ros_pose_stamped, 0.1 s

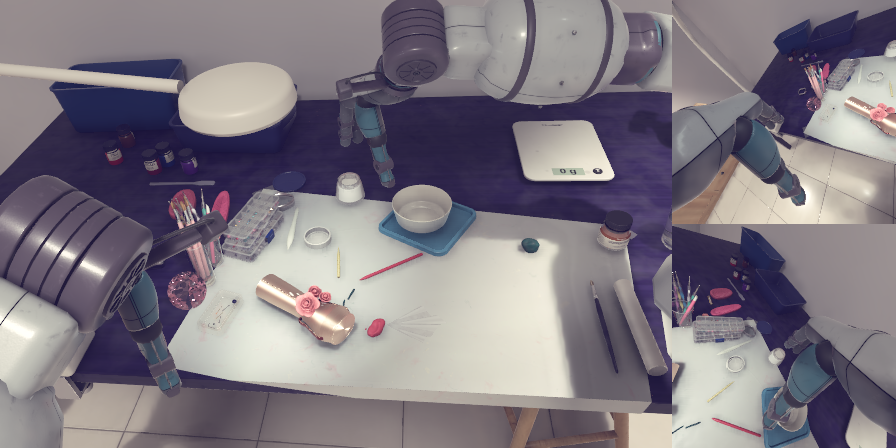R 802 -239 183, -2 2 -100, 97 -26 -2, 119, tips 21 -14 152, 30 130 154, 6 130 155. L 663 204 229, 0 0 -100, -100 0 0, 119, tips 22 14 152, 30 -130 154, 6 -130 154. Camera 217 230 687, 63 -42 -65, -62 -78 -9
right_pose: {position: {x: 0.8018, y: -0.2390, z: 0.1834}, orientation: {x: -0.794, y: -0.608, z: 0.001, w: 0.014}}
right_gripper: {position: 0.1190}
right_thumb: {thumb_x: 0.0213, thumb_y: -0.0136, thumb_z: 0.1519}
right_index: {index_x: 0.0299, index_y: 0.1296, index_z: 0.1536}
right_middle: {middle_x: 0.0057, middle_y: 0.1303, middle_z: 0.1545}
left_pose: {position: {x: 0.6625, y: 0.2040, z: 0.2292}, orientation: {x: -0.707, y: 0.707, z: 0.000, w: 0.000}}
left_gripper: {position: 0.1190}
left_thumb: {thumb_x: 0.0215, thumb_y: 0.0136, thumb_z: 0.1519}
left_index: {index_x: 0.0299, index_y: -0.1296, index_z: 0.1536}
left_middle: {middle_x: 0.0058, middle_y: -0.1301, middle_z: 0.1545}

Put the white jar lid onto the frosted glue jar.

right_pose: {position: {x: 0.8042, y: -0.2353, z: 0.1865}, orientation: {x: -0.794, y: -0.608, z: 0.005, w: 0.005}}
left_pose: {position: {x: 0.6628, y: 0.2038, z: 0.2297}, orientation: {x: -0.707, y: 0.707, z: 0.000, w: 0.001}}
